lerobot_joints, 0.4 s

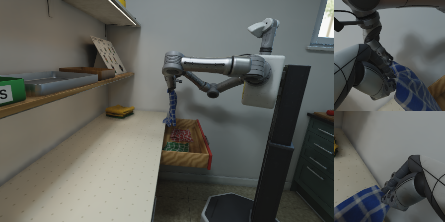R joints 50 26 -25 94 11 -108 66, 748 -244 1088, 6 3 -100, 82 -57 3, 0, tips 17 40 134, 25 55 136, 6 56 136, -11 51 132. L joints 85 39 -97 92 20 -1 67, 686 -119 1088, 21 -41 -88, -27 84 -46, 0, tips 18 -44 133, 24 -59 135, 6 -60 135, -11 -56 131. Torso joints 800. Base. Camera 39 1241 1313, 43 -86 -26, -88 -46 7
{"right_j1.pos": 49.9, "right_j2.pos": 26.1, "right_j3.pos": -25.5, "right_j4.pos": 94.4, "right_j5.pos": 11.3, "right_j6.pos": -107.7, "right_j7.pos": 65.7, "right_grip.pos": 0, "right_thumb_x.pos": 16.7, "right_thumb_y.pos": 39.7, "right_thumb_z.pos": 134.3, "right_index_x.pos": 24.5, "right_index_y.pos": 55.3, "right_index_z.pos": 135.9, "right_middle_x.pos": 6.3, "right_middle_y.pos": 56.3, "right_middle_z.pos": 136.0, "right_ring_x.pos": -11.0, "right_ring_y.pos": 51.3, "right_ring_z.pos": 131.6, "left_j1.pos": 85.1, "left_j2.pos": 38.6, "left_j3.pos": -97.0, "left_j4.pos": 91.9, "left_j5.pos": 19.8, "left_j6.pos": -1.2, "left_j7.pos": 67.2, "left_grip.pos": 0, "left_thumb_x.pos": 17.5, "left_thumb_y.pos": -43.6, "left_thumb_z.pos": 132.6, "left_index_x.pos": 24.0, "left_index_y.pos": -58.9, "left_index_z.pos": 134.7, "left_middle_x.pos": 6.1, "left_middle_y.pos": -60.1, "left_middle_z.pos": 134.6, "left_ring_x.pos": -11.4, "left_ring_y.pos": -55.9, "left_ring_z.pos": 131.3, "t1.pos": 799.5, "forward.pos": 0.0, "left.pos": 0.0, "turn_left.pos": 0.0}

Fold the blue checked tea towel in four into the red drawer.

{"right_j1.pos": 49.9, "right_j2.pos": 26.1, "right_j3.pos": -25.5, "right_j4.pos": 94.4, "right_j5.pos": 11.3, "right_j6.pos": -107.7, "right_j7.pos": 65.7, "right_grip.pos": 0, "right_thumb_x.pos": 17.8, "right_thumb_y.pos": 51.9, "right_thumb_z.pos": 130.9, "right_index_x.pos": 22.8, "right_index_y.pos": 47.2, "right_index_z.pos": 132.9, "right_middle_x.pos": 6.0, "right_middle_y.pos": 50.8, "right_middle_z.pos": 133.3, "right_ring_x.pos": -11.0, "right_ring_y.pos": 51.2, "right_ring_z.pos": 131.5, "left_j1.pos": 85.1, "left_j2.pos": 38.6, "left_j3.pos": -97.0, "left_j4.pos": 91.9, "left_j5.pos": 19.8, "left_j6.pos": -1.2, "left_j7.pos": 67.2, "left_grip.pos": 0, "left_thumb_x.pos": 17.6, "left_thumb_y.pos": -49.6, "left_thumb_z.pos": 130.5, "left_index_x.pos": 23.3, "left_index_y.pos": -54.6, "left_index_z.pos": 132.9, "left_middle_x.pos": 6.1, "left_middle_y.pos": -58.3, "left_middle_z.pos": 133.8, "left_ring_x.pos": -11.4, "left_ring_y.pos": -56.5, "left_ring_z.pos": 131.3, "t1.pos": 799.5, "forward.pos": 0.0, "left.pos": 0.0, "turn_left.pos": 0.0}
